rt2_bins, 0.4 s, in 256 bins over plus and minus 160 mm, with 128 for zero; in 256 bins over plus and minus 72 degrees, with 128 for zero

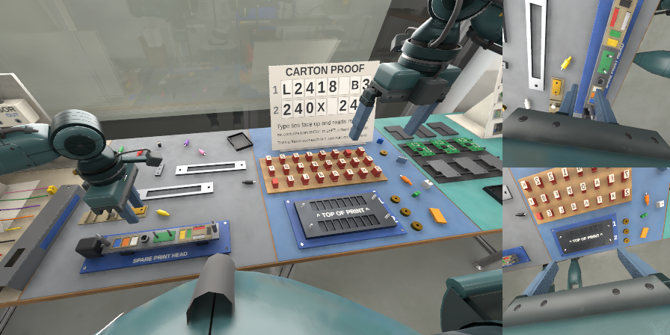R 399 -318 1075, 0 0 -100, 0 -100 0, 110. L 392 216 913, -1 0 -100, -100 -1 1, 31. Base. Head -8 45. Camera 110 -11 1300, 70 -10 -71, -14 -99 0

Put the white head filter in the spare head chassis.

0 128 128 128 128 128 128 0 172 200 108 128 129 128 189 128 128 128 128 128
